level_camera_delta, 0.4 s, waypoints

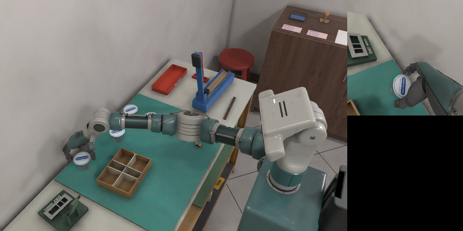R -355 970 764, 0 100 0, -100 0 2, 79, tips 15 -1 125, 23 94 126, 6 94 125, -10 40 66, -22 39 60. Base. Camera 1838, 1 69 72, 100 -1 0

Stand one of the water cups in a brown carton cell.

R500506500500500500492t500504500i500499500m500497500r500500498l501500499 B500500500
